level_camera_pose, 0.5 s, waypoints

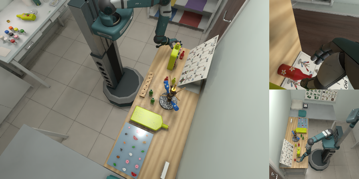R 338 1062 860, 65 60 -47, 59 -1 81, 51, tips 15 14 125, 21 80 126, 4 80 126. Base. Camera 1163, -5 91 40, 100 6 0
R584766465565560453559499581051t500500500i500500500m500500500 B500500500

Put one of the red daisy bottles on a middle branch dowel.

R595780458561561450563500578051t500499500
